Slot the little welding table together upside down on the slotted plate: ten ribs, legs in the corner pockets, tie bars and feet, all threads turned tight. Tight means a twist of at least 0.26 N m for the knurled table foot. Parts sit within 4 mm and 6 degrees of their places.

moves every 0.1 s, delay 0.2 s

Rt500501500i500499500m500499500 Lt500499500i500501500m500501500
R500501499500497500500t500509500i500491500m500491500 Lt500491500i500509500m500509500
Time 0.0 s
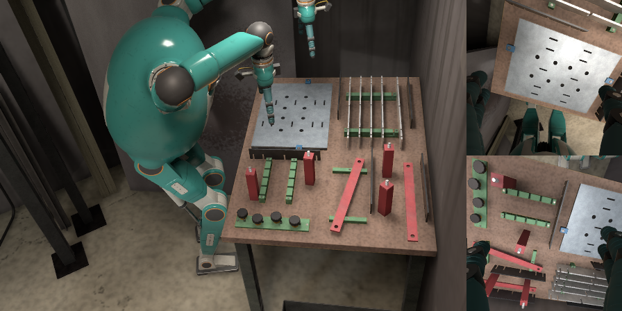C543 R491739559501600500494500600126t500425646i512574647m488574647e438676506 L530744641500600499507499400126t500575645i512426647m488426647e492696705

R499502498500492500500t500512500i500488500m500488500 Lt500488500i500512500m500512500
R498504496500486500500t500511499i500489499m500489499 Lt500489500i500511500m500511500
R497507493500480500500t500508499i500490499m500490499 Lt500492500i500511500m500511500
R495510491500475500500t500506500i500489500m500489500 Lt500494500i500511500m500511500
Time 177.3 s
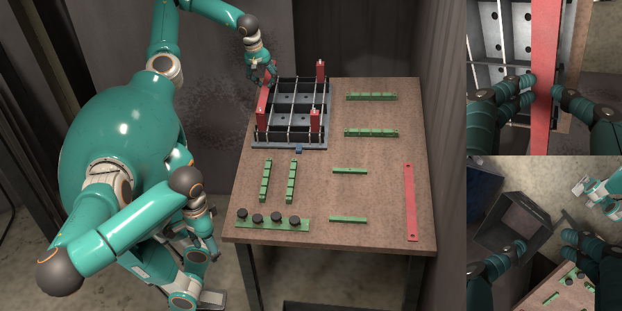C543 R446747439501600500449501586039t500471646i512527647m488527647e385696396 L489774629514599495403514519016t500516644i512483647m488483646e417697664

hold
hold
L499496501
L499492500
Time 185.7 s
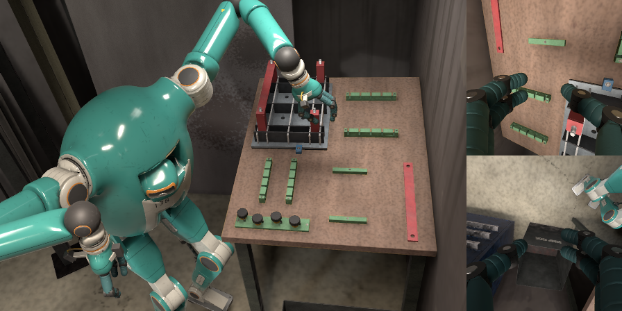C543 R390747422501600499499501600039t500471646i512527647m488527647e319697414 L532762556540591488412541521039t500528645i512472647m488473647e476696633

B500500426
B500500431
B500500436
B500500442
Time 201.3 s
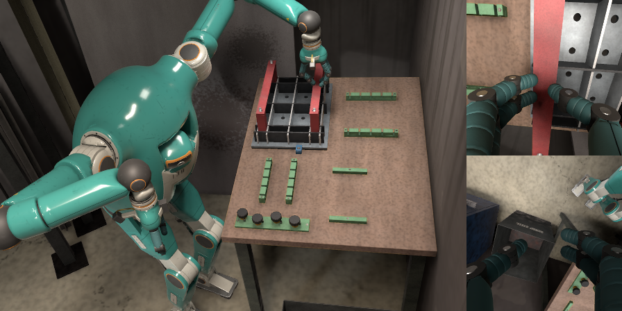C543 R417747448501600499480501598039t500471646i512527647m488527647e345697428 L534773620507600497402507519011t500513644i512485646m488484646e473698667

hold
Lt500473484i500524489m500523489
L500502500t500480489i500518492m500517492
Lt500497497i500504497m500503497
Lt500513501i500491500m500491500
L500500500t500516503i500488501m500488501
L500497500t500519504i500488502m500488502
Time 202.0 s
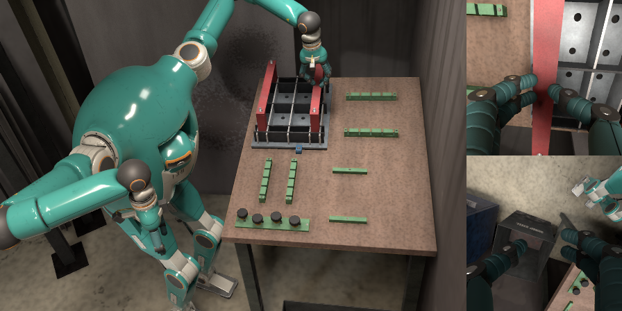C543 R417747448501600499480501598039t500471646i512527647m488527647e345697428 L534773620507600497402508519011t500513643i512484646m488484646e473698667

L499491499500499500500t500516503i500494501m500494501
L497484496500497500500t500509501i500496500m500497500
L491483486500491500500t500501500m500498500
L485486474500485500500t500497499
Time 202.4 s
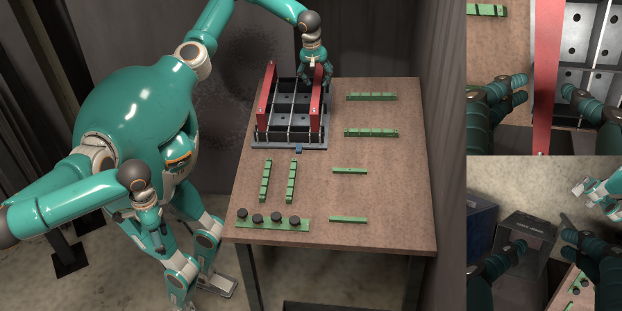C543 R417747448501600499480501598039t500471646i512527647m488527647e345697428 L534772620507600498402507519038t500529646i512473647m488473646e473698667

L479492463500480500500
L475497457500476501500
L473500455500474501500
L473502455499473501500
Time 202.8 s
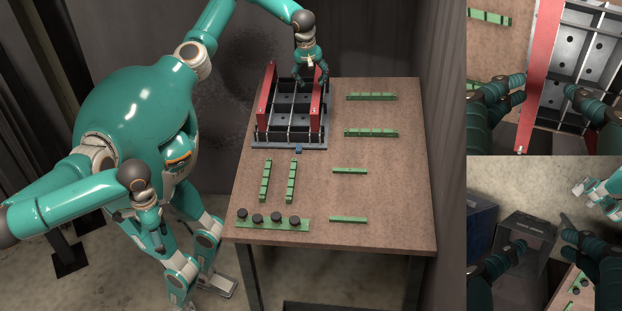C543 R417747448501600499480501598039t500471646i512527647m488527647e345697428 L527766610507600499400507498043t500531645i512471647m488471646e474698666

L473504454499473501500
L473505454499473501500
L473506454499473501500e533502472
L473507455499473501500
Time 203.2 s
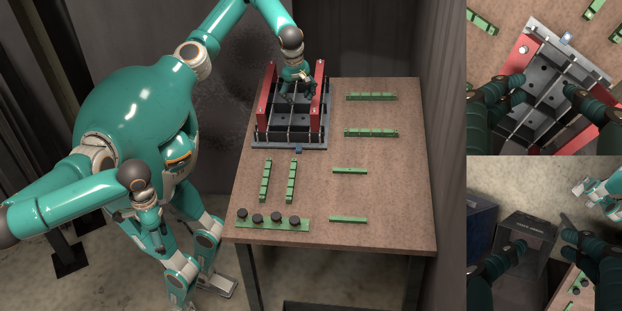C543 R417747448501600499480501598039t500471646i512527647m488527647e345697428 L515766590505600502409506460043t500531645i512471647m488471646e486699659

L474508455499474501500
L473509455498474501500
L473510455498473500500
L473510456499473500500e527504449
